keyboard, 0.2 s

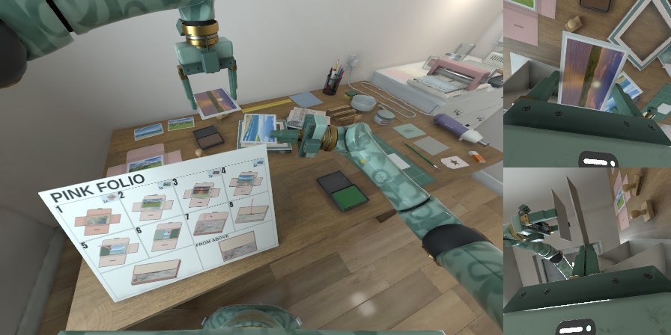R 62 293 358, -100 0 8, 0 100 0, 1. L -97 217 412, 1 100 0, 91 -1 42, 96. Base. Head 0 50. Camera 515, 0 77 64, 100 0 0

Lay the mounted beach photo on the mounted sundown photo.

R> x1 L> x3 B 0 36 -2.6
